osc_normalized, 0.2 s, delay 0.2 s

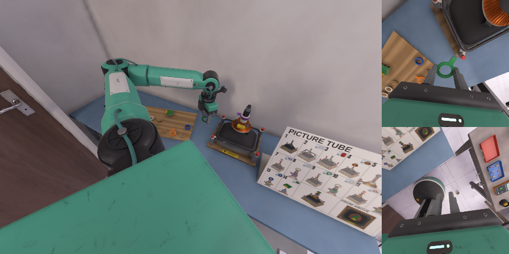R 454 -291 339, 1 0 -100, 17 -99 0, 18. L 420 453 176, 0 -1 -100, -16 -99 1, 42. Base. Head 59 47. Camera 95 69 643, 35 58 -73, 86 -52 0

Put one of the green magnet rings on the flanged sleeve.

[0.000, 0.000, 0.000, 0.000, 0.000, 0.000, 0.67, 0.076, -0.063, 0.093, 0.013, 0.000, -0.274, 0.43, 0.000, 0.000, 0.000, 0.000, 0.000]
